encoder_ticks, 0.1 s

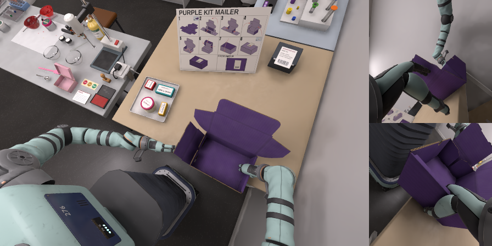R joints 48 52 -57 65 125 -81 -66, 480 -299 817, 3 -16 -99, -16 97 -17, 6, tips 12 36 103, 17 55 104, 4 54 105. L joints 14 41 -55 110 19 6 4, 352 16 878, 43 -63 -65, -28 59 -76, 81, tips 13 11 103, 18 -88 105, 3 -90 105. Torso joints 306. Base. Camera 346 -177 1623, 17 29 -94, 62 -77 -13
2596,2636,1398,2789,3465,1126,1293,6,12,36,103,17,55,104,4,54,105,2205,2517,1428,3301,2269,2117,2099,81,13,11,103,18,-88,105,3,-90,105,306,0,0,2048

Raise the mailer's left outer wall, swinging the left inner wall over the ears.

2591,2619,1394,2761,3456,1131,1279,0,14,50,98,17,55,104,4,46,103,2229,2447,1450,3324,2326,1946,2153,80,13,11,104,18,-89,105,3,-89,105,305,0,0,2048
